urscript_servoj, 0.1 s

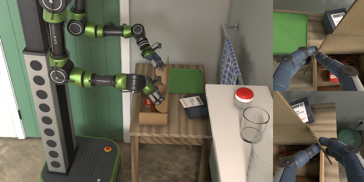R joints 2 -11 104 55 -76 57, 511 -120 194, 59 21 -78, 21 -97 -10, 1, tips 0 -4 143, 12 8 146, -12 20 145. L joints 1 -18 111 51 -64 65, 484 137 196, 62 -7 -78, 0 -100 9, 1, tips 0 2 143, 12 -10 146, -12 -21 146. Torso joints 771. Base. Camera 608 -1560 1357, -12 78 -61, 99 15 0
servoj([0.0429, -0.1834, 1.8183, 0.9647, -1.3192, 0.9951]) # right
rq_move(254) # right
set_thumb([0.000, -0.004, 0.143]) # right
set_index([0.012, 0.008, 0.146]) # right
set_middle([-0.012, 0.020, 0.145]) # right
servoj([0.0099, -0.3114, 1.9355, 0.8913, -1.1167, 1.1408]) # left
rq_move(253) # left
set_thumb([0.000, 0.002, 0.143]) # left
set_index([0.012, -0.010, 0.146]) # left
set_middle([-0.012, -0.021, 0.146]) # left
set_torso([0.771])
set_base([0.000, 0.000, 0.0000])

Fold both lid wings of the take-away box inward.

servoj([0.0320, -0.2010, 1.8244, 0.9942, -1.2544, 1.0505]) # right
rq_move(255) # right
set_thumb([0.000, 0.001, 0.142]) # right
set_index([0.012, 0.001, 0.144]) # right
set_middle([-0.012, 0.018, 0.145]) # right
servoj([-0.0060, -0.3265, 1.9386, 0.9132, -1.0466, 1.2013]) # left
rq_move(255) # left
set_thumb([0.000, -0.004, 0.141]) # left
set_index([0.012, -0.002, 0.143]) # left
set_middle([-0.012, -0.016, 0.145]) # left
